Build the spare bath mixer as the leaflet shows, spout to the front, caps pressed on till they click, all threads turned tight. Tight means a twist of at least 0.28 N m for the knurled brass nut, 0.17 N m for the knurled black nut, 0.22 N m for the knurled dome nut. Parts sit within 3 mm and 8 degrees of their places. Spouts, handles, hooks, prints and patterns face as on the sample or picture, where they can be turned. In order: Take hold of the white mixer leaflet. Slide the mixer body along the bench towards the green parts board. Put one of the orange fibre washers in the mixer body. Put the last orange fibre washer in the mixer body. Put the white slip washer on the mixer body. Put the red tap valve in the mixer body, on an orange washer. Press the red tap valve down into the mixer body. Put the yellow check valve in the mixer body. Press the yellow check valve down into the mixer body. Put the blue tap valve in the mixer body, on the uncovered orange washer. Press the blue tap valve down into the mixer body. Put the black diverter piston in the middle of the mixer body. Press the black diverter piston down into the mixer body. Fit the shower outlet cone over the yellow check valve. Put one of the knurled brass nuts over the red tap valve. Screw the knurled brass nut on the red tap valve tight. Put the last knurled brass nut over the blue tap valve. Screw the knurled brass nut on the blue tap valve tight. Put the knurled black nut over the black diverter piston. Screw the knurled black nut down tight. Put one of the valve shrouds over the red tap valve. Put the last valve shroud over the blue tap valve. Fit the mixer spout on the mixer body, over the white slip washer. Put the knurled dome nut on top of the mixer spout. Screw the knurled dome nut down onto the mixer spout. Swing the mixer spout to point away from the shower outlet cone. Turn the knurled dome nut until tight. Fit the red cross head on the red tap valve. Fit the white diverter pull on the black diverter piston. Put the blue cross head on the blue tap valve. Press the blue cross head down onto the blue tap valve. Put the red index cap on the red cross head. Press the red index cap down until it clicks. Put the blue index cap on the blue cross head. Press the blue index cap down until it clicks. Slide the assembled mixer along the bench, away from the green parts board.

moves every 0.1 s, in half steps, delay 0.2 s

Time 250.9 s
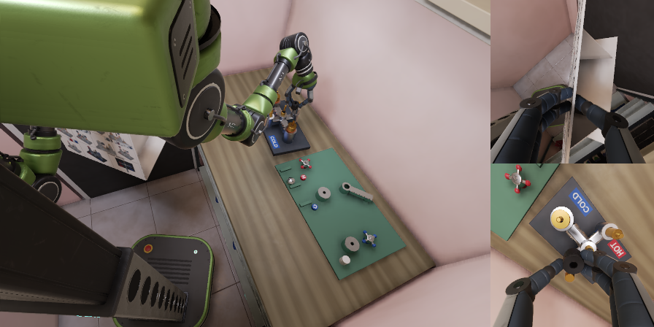C555 R562660440499600501406499533021t500481645i512520647m488517647e507627371 L369650401471596497536513592000t500507644i512494646m488493646e367651322

hold
hold
hold
hold
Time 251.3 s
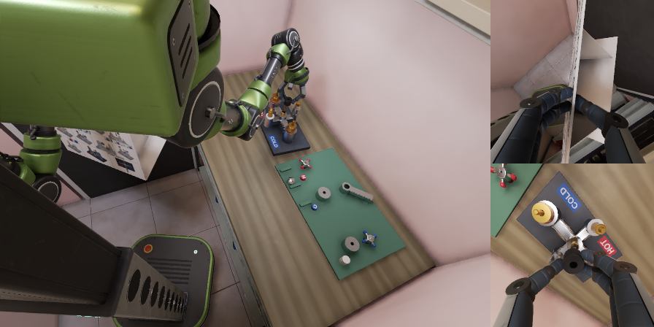C555 R557661445499600501405498532021t500481645i512520647m488517647e505625373 L369650401471596497536513592000t500507644i512494646m488493646e367651322

hold
hold
hold
hold
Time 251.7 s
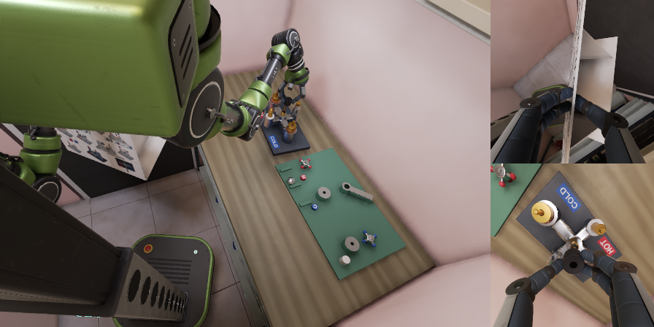C555 R557661445498600501405498532021t500481645i512520647m488517647e505625373 L369650401471596497536513592000t500507644i512494646m488493646e367651322

hold
R497504498
R496512499
R496524499
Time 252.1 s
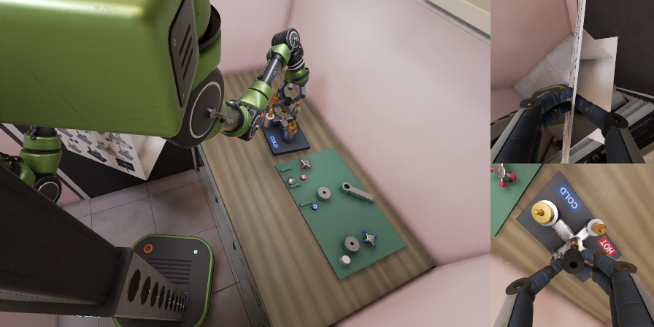C555 R557661444498600501405498532021t500481645i512520647m488517647e505625373 L369650401471596497536513592000t500507644i512494646m488493646e367651322

R496530499
R497532498
R497532498
R498528496
